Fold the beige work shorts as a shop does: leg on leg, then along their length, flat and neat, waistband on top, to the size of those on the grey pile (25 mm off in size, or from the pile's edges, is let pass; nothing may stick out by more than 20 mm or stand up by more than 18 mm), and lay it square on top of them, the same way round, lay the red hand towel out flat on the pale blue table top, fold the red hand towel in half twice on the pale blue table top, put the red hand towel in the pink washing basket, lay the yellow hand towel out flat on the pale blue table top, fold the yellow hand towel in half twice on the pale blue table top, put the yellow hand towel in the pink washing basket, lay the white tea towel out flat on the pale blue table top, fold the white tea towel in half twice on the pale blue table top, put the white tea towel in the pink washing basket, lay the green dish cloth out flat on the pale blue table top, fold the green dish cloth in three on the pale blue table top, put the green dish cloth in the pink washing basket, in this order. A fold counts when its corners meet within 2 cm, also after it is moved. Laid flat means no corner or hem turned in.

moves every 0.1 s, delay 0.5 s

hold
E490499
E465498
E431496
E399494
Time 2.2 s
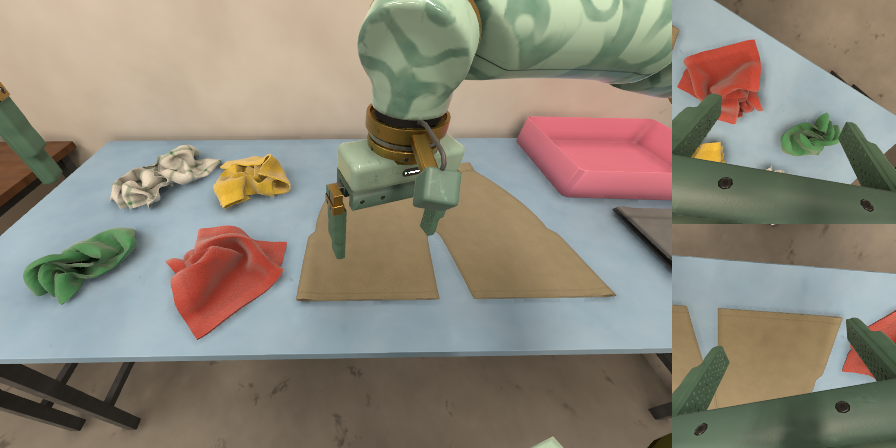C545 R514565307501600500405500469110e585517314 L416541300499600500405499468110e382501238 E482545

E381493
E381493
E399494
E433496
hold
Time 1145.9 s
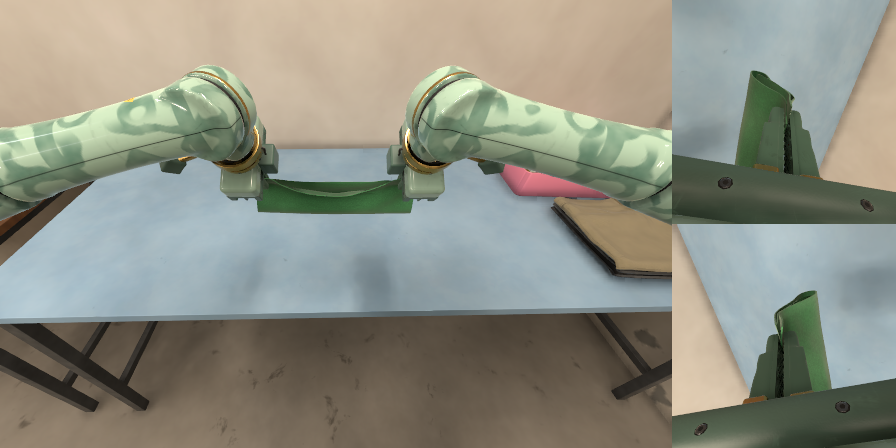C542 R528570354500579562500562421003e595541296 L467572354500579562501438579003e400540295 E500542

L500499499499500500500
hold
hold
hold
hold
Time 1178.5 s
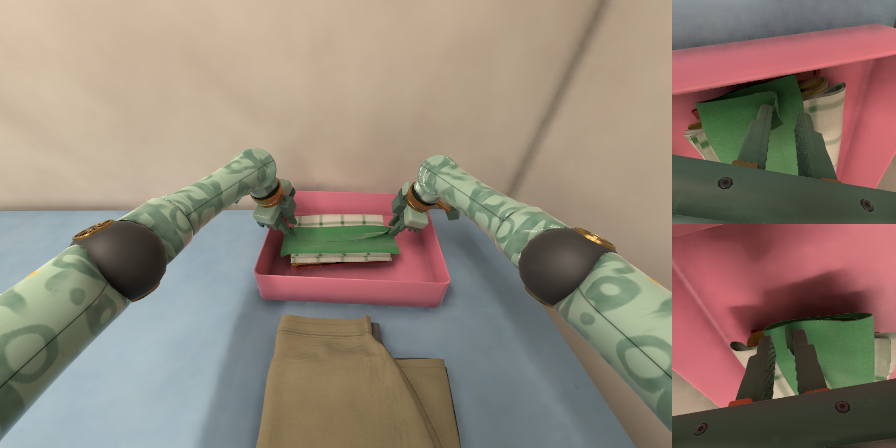C540 R535622390470590532492531405018e564562302 L471620387521594528536466587023e438560302 E500540

hold
R500499499501500500497 L500500499500499500492
R500498499 L499501498499499500477
R500500497500501500485 L498502496
R500501495 L498502494
R500501495500500500500
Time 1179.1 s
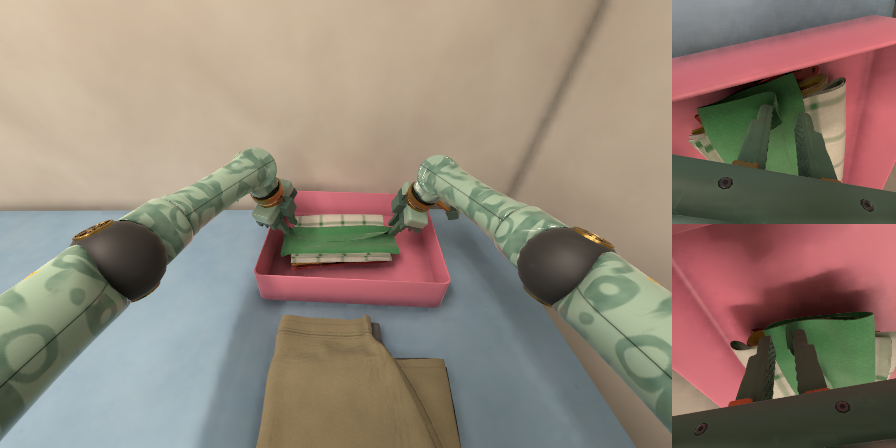C540 R535622390470590532492531405018e564562302 L471620387521594528539465585023e437560302 E500540

R500500497
L500499499
hold
hold
hold
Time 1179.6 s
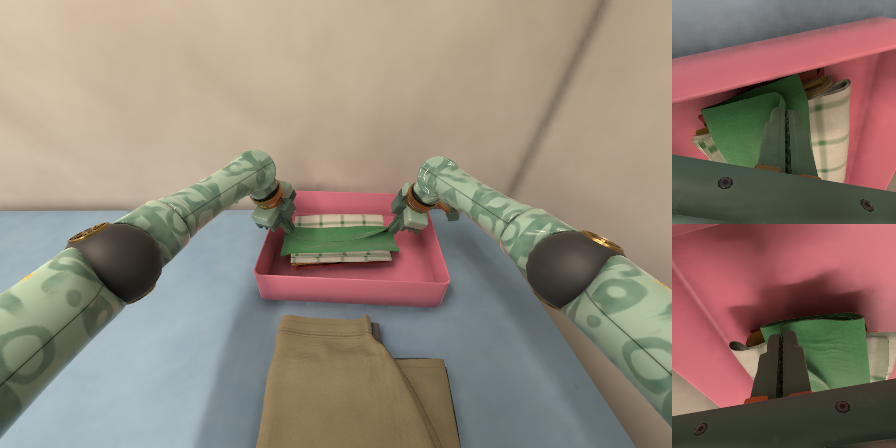C540 R535622389471590533491531405002e569563301 L470621385521594528538466586002e434561302 E500540

hold
R500498500 L500498500500498499500
R501497500 L499497500500496499500
R501495500501500499500 L498495501499493498500
R502495500501500498500 L498494501499491498500
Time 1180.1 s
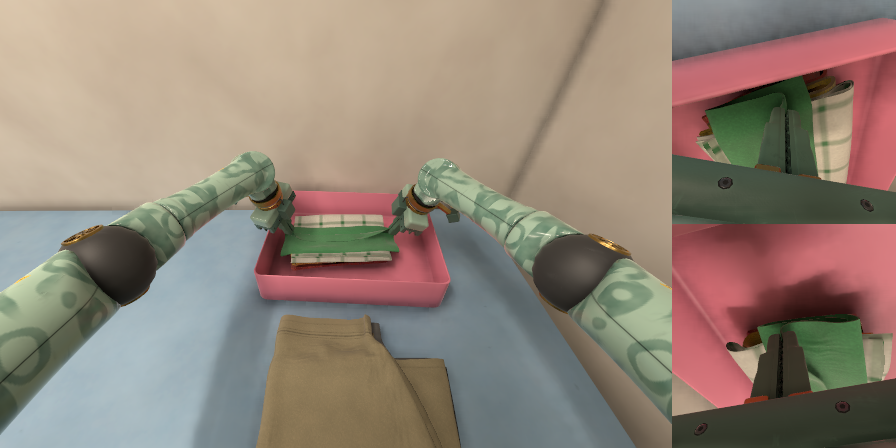C540 R535622389470590533491531405002e569563301 L470621385521594528539466586002e434561302 E500540

R502495500 L499495501499490497500
R502495500500500498500 L498496501499489497500
R501495501501500498500 L498496501499489498500e498495501
R501496501 L498496501499490498500e498494502
R502496501501500499500 L499496501499490497500
R502497501501501498500 L498496502499490497500
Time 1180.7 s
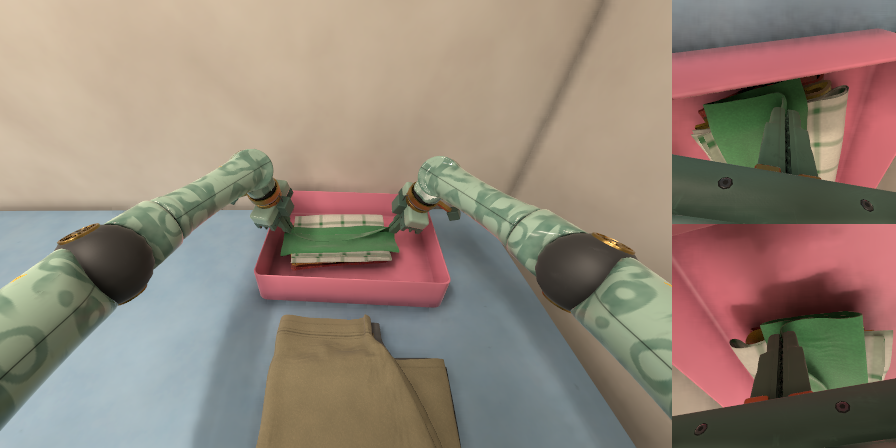C540 R536620389472590533492532406002e570563301 L469619386520593529528466590002e432561302 E500540

R501497501 L498496502499489498500
R501497500501500498500 L498497502499490498500
R501497500 L499498501500492498500
L499499501500494498500
hold
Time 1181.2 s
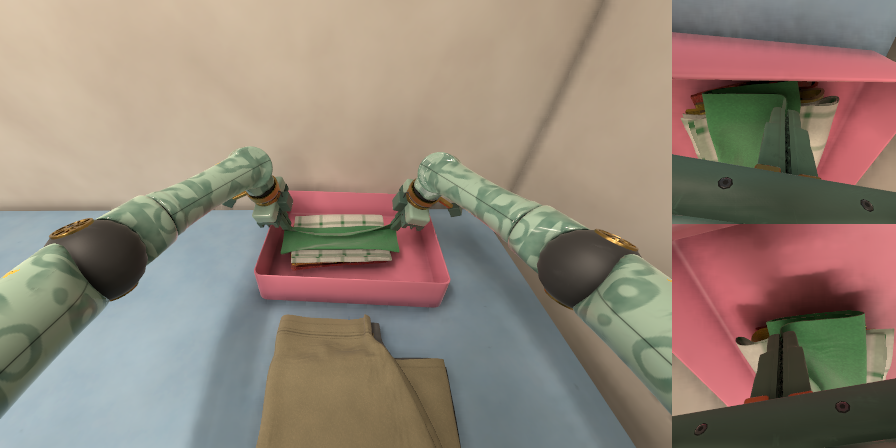C540 R536618390474590534492534406002e570562301 L469618386519593531508467594002e431559302 E500540

L499499499500499500500
hold
hold
hold
hold
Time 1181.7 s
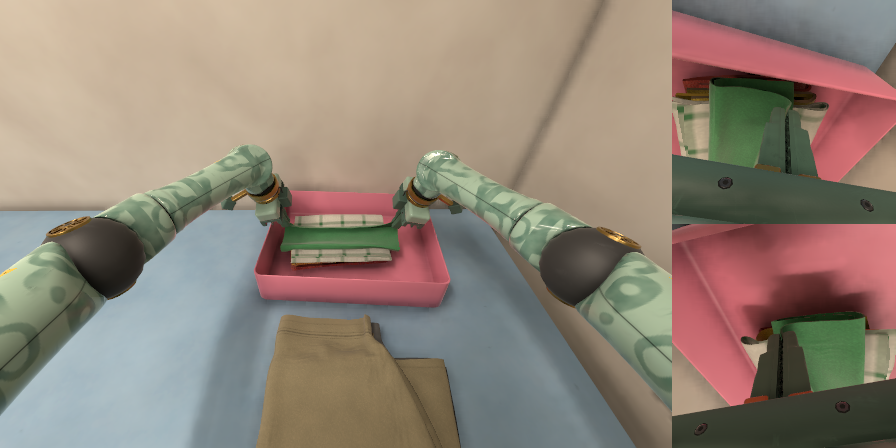C540 R537617390476591535493535406002e570561302 L468617388518593533493468595002e431558302 E500540

hold
R500499500500502501500 L500499500500497499500
R500499500499505502500 L500499500499495498500
R500500499498508503500 L500500500499492497500
R500500499498510504500 L501500500499490496500
R500500500498511505500 L500500500498489496500
R500500500498511506500 L501499500498489496500
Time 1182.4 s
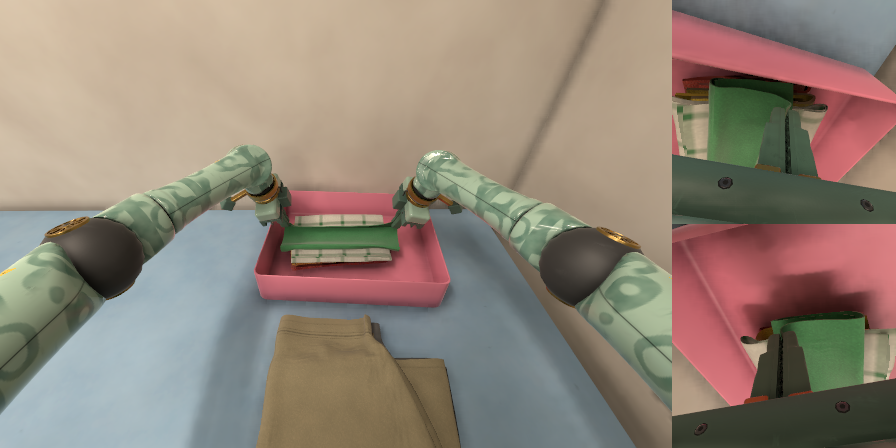C540 R537617390476591535492535406002e570561302 L468617387518593533492468594002e431558302 E500540

R499500500498511506500e502498500 L501500500498488496500
R499500500498511505500 L500501500499488496500
R499500500497511505500 L500500500499489495500
R499501500497511506500 L499500500498489495500
R500501501498511506500 L500500500498489496500
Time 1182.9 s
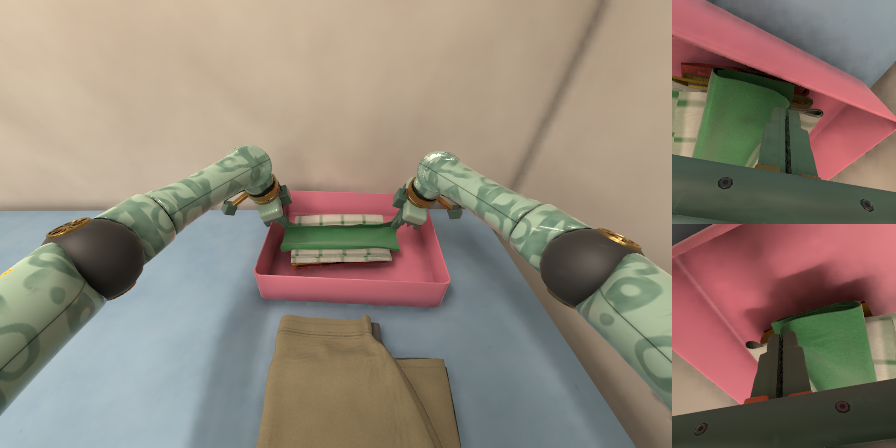C540 R537618390475590536473529408002e571562301 L468617388518592533473472592002e431559302 E500540

R501501501498511505500 L501501500498489496500
R500501500498511506500 L501501501499489496500
R499501500498511506500 L500501501499489495500
R499502501498511506500 L500502501499490495500
R499502501498510506500 L500503501498490495500
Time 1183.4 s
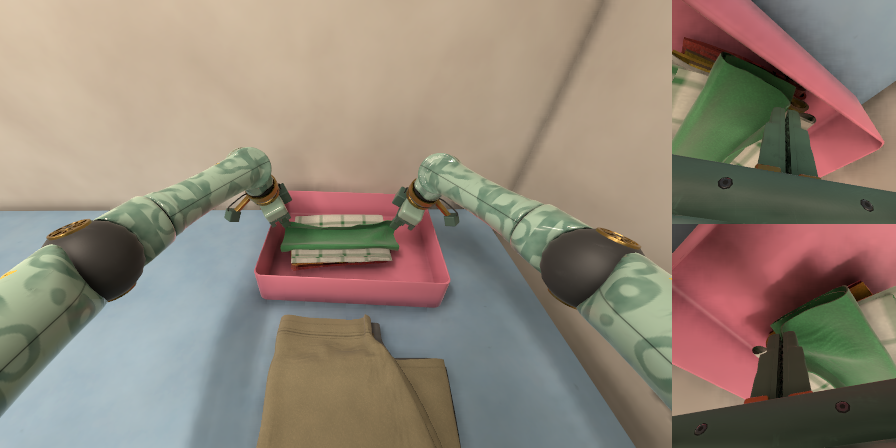C540 R536619391473589537452521415002e571562301 L468618388519592534452478585002e431559302 E500540

R499503501498510506500 L501503501498489496500
R500504501498510506500 L501503501499489496500
R499503501499508505500 L501503501499492496500
R499501501499506504500 L500502500499494497500
R500500500
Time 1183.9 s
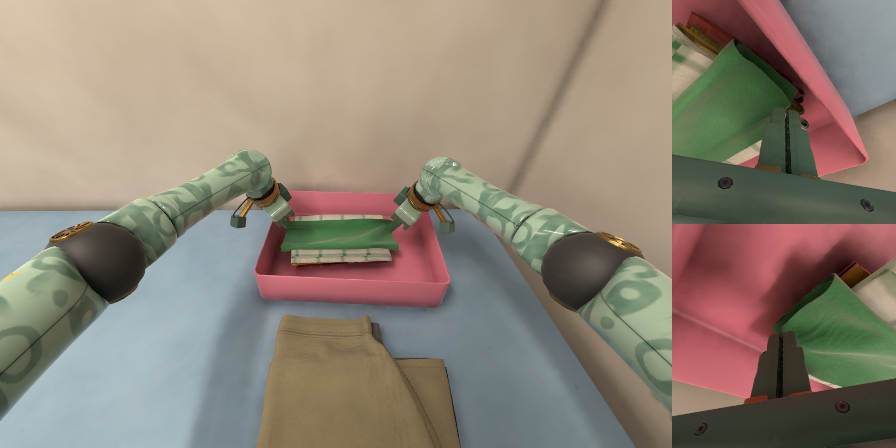C540 R536620392471588539436512424002e571563301 L468619389520591535436485575002e431560302 E500540

R500500499500501501500
hold
hold
hold
hold
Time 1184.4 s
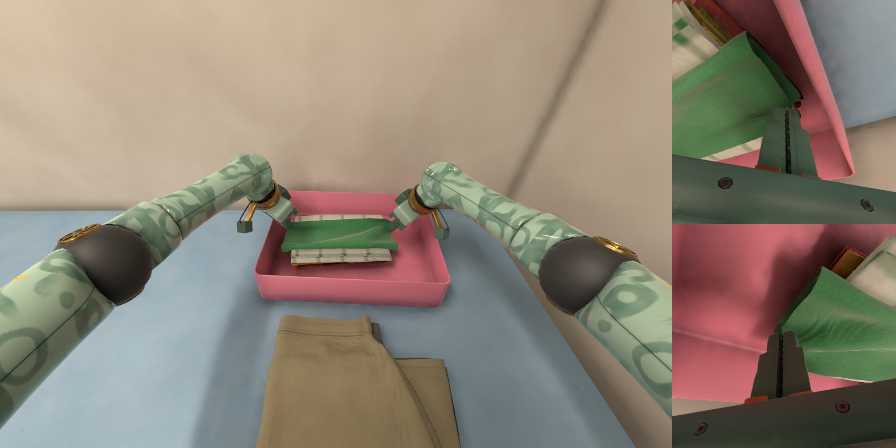C540 R536621392469586540425503434002e571564301 L468621390521591536425491565002e433561302 E500540

R500496498499500500500 L500497498499500500500
R500494497 L500495497498500500500
R501491495498500499500 L500492495497500500500
R501490493496499499500 L500490493497501500500
R500488493496499499500 L500488492497501500500
R500489493496498499500 L499488492496501500500
R500489492496498498500 L499489492496502500500
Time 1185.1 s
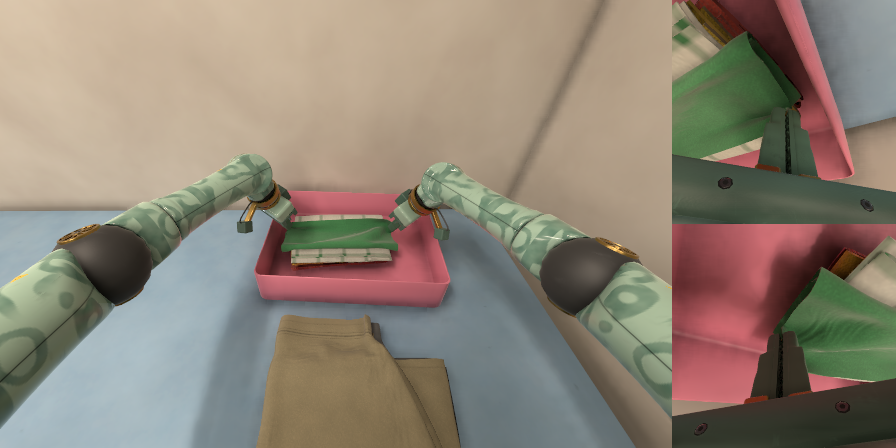C540 R536621392468586540425503434002e572564300 L468620389520591535425492565002e432560302 E500540

R500488492497497498500 L500489491497503500500
R500488491497497498500 L500489490498503500500
R500489491497497498500 L500489490498502500500
R500490491497497498500 L500490491497502501500
R500490491497497498500 L500491491497503501500
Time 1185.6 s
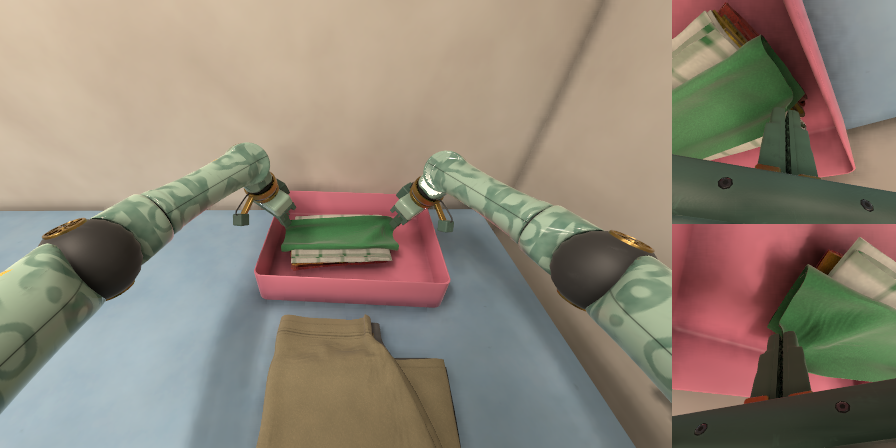C540 R536616389469589533426500432002e574561301 L468615386521593529426496567002e430558302 E500540

R500491492497497498500 L501492491498503500500e492494500
R500493492497496498500e503492501 L500493491498503500500
R500494491497496498500e503493501 L500494491497503500500
R501493492497497498500 L500494492497504501500
R500494492497497498500 L501494491498504501500
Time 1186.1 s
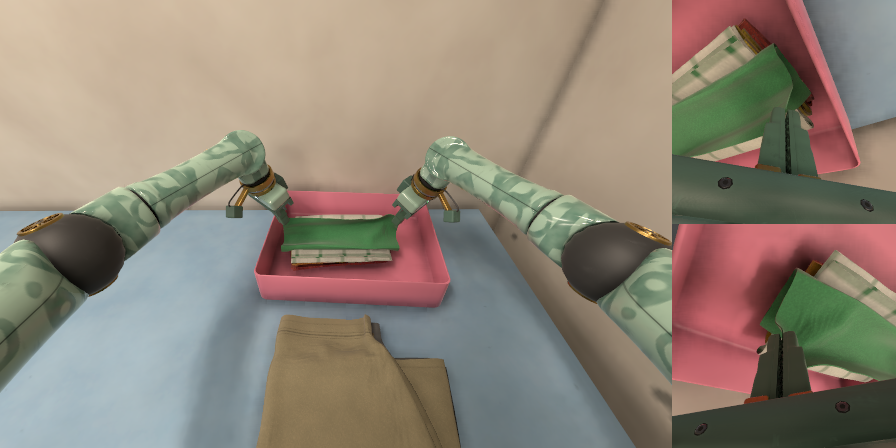C540 R536610384471592527430499428002e577558301 L468610381521595524429498570002e425556302 E500540

R499495492498497498500 L500495491498503500500
R500496493498497498500 L500497493498502500500
R500497495498498499500 L500497495499502500500
R500498497
hold
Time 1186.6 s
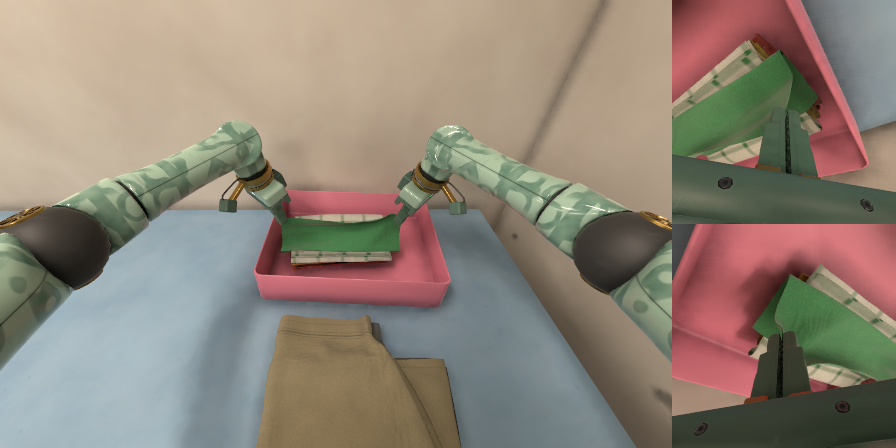C540 R536607380473594521434498425002e578555301 L468607377522596519433500574002e423554302 E500540

hold
hold
R501500500 L499500500500499500500
R501500500500501500500 L498500500500498500500
R502501501500502501500 L497501501500497500500
